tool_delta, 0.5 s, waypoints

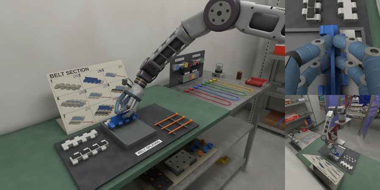R -110 393 719, -56 70 -44, -63 -2 77, 0, tips 18 -5 146, 18 8 146, -18 9 147, -18 -9 147. Base. Camera 490, -1 39 92, 100 3 0

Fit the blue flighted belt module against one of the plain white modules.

R489500510500500500500t500502499i500496498m500495498r500506498
